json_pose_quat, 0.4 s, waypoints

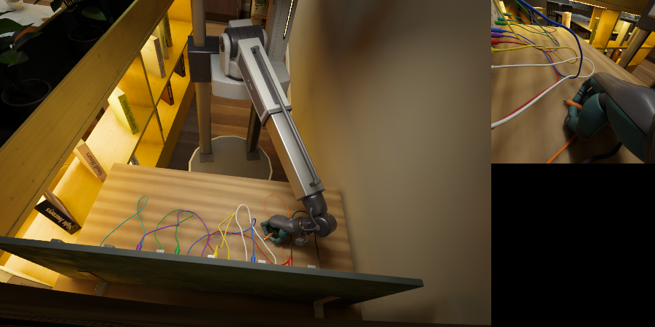R 727 45 -3, 28 -38 -88, -81 -59 0, 0, tips 18 38 103, 19 59 103, 7 32 72, -8 28 66, -17 31 57. Base. Camera 1011 -160 899, -57 15 -81, 12 99 9
{"arm": {"position": [0.727, 0.045, -0.003], "rotation": [0.112, 0.864, -0.441, 0.216], "gripper": 0.000, "thumb": [0.018, 0.038, 0.103], "index": [0.019, 0.059, 0.103], "middle": [0.007, 0.032, 0.072], "ring": [-0.008, 0.028, 0.066], "little": [-0.017, 0.031, 0.057]}, "base": [0.000, 0.000, 0.000]}

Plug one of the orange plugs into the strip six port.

{"arm": {"position": [0.705, 0.069, 0.056], "rotation": [0.111, 0.878, -0.403, 0.233], "thumb": [0.018, 0.045, 0.098], "index": [0.020, 0.053, 0.100], "middle": [0.007, 0.032, 0.069], "ring": [-0.008, 0.028, 0.063], "little": [-0.016, 0.031, 0.056]}}
